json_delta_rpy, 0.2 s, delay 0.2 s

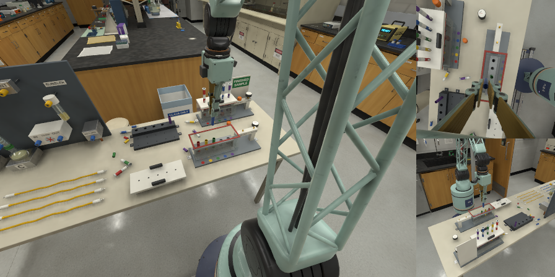R 561 -151 255, 2 2 -100, -98 17 -2, 14. Base. Camera 50 170 682, 61 -35 -71, -50 -87 0

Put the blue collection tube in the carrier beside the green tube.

{"arm": {"position": {"x": -4.8, "y": -4.2, "z": -27.6}, "grip": 0.03}}
